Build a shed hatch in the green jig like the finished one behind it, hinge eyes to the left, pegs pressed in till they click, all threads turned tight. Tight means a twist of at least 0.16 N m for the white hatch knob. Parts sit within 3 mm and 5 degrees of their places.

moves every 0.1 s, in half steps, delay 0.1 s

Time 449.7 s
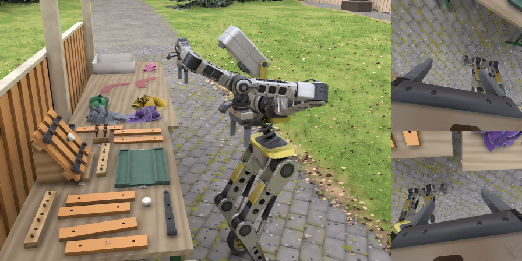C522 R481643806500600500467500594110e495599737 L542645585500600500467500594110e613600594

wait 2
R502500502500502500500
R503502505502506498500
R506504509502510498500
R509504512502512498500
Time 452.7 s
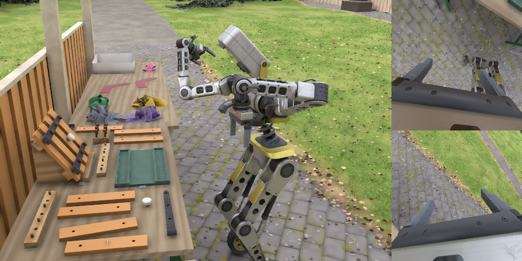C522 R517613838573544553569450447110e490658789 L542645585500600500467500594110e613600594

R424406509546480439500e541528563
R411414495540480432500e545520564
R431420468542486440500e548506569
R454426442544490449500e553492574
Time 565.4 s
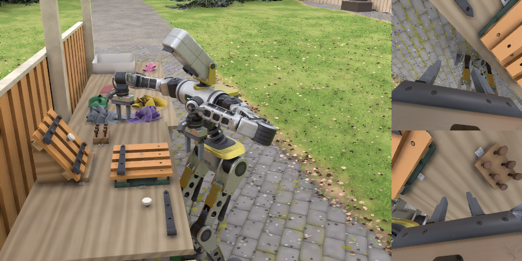C522 R407672716500600500409500541045e412639785 L499671608500600500438500578072e565636584

hold
R480500500 L495500487500514500500
R455500500500498500500 L490502474500528500500
R432508497500496500500 L483504459500544500500
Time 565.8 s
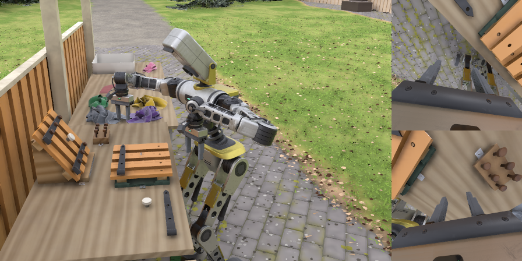C522 R403672716500600500409500541045e412639784 L498671606500600500444500583072e564637584

R415518496500494500491 L476506448500558500476
R418528498 L475510444500562500500
R428534500500496502500 L477512442498562500500
R447532500 L477514442498562500500
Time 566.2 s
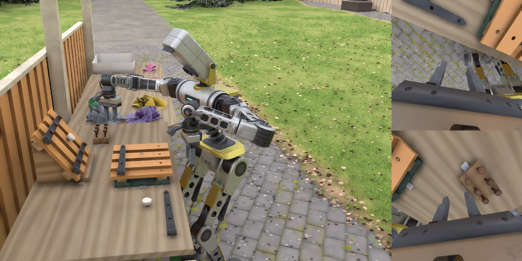C522 R386676716501600500407501538036e410641781 L493673594500600501483499599048e562638583

R465526500500498502500 L475518444500564500500
R482514500 L475522444500564500500
L477524444498562500500
L477528444498562500500
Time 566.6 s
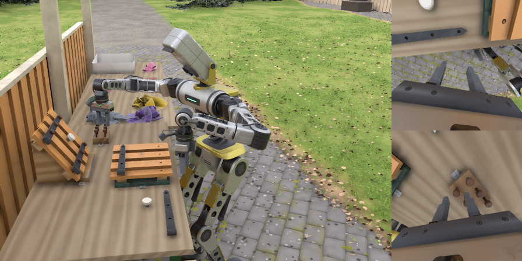C522 R380681716500600500407500536036e409642780 L488677582500600501530499595048e557641582

L475530444498564500500e476500495
L475532442498564500500e474500495
L477534442498564500500
L477538444500562500500
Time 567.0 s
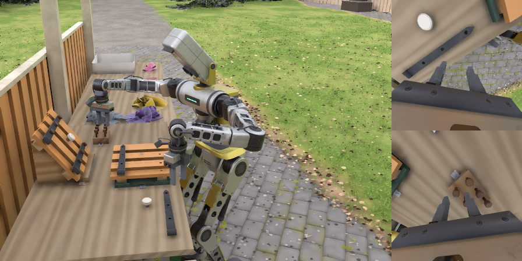C522 R380681716500600500407500536036e409642780 L483683570500600500567499574048e553641581

L477540444500562500500
L476538448498558502500
L480536455498552502500
L486532466500540500500
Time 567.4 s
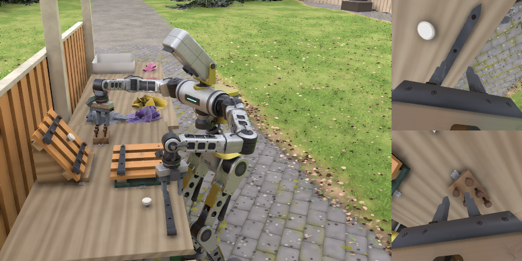C522 R380681716500600500407500536036e409642780 L477693557500600500595500532048e544645581

L490524475498528500500
L495512487498516500500
hold
L498500500
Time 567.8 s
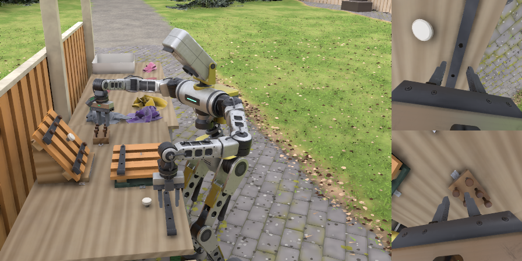C522 R380681716500600500407500536036e409642780 L476697552500600500599500514048e542646581

hold
L500502500
L498516500
L498530502
L498532502
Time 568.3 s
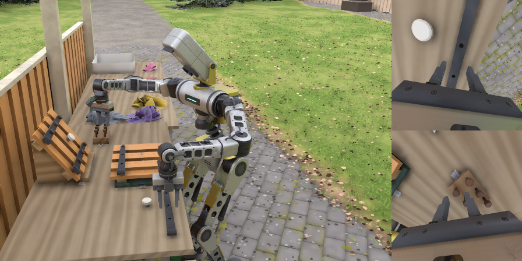C522 R380681716500600500407500536036e409642780 L475700553500600500599500514048e542647581

L500526500
L500518500
L500510500
hold
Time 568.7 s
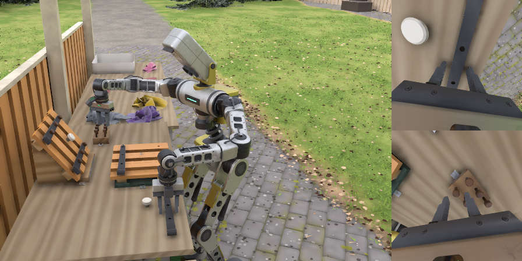C522 R380681716500600500407500536036e409642780 L475705553500600500599500514048e541649581

hold
L500500500500500500460
L500500500500500500460
L500500500500500500460
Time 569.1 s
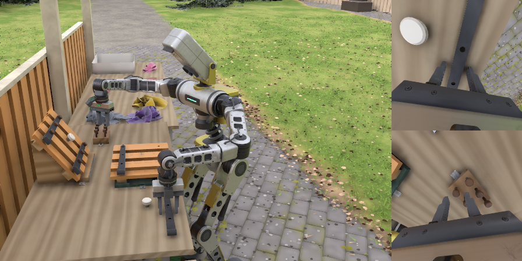C522 R380681716500600500407500536036e409642780 L475705553500600500599500514028e541649581

hold
L500496502
L499478506
R500500500 L497456513
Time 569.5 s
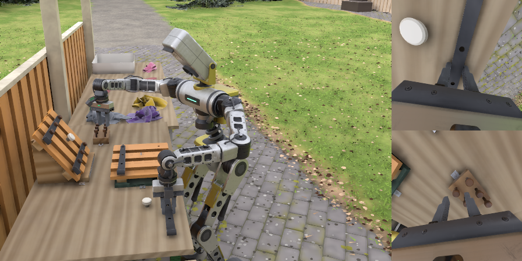C522 R380681716500600500407500536036e409642780 L475704553500600500599500514027e542648581

L491438535
L489430560
L486434575e503476497
L486446583
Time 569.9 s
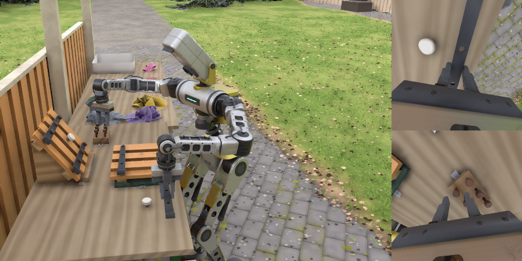C522 R380681716500600500407500536036e409642780 L473690565500600500599500514027e543644581

L483460590
L482472594
L483480598
L481484598
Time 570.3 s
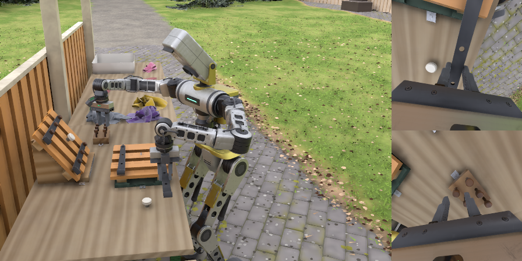C522 R380681716500600500407500536036e409642780 L470684585500600500599500515027e540643581

L480486597
L481488598e458498503
L483488598e454494504
L483488598e450484505
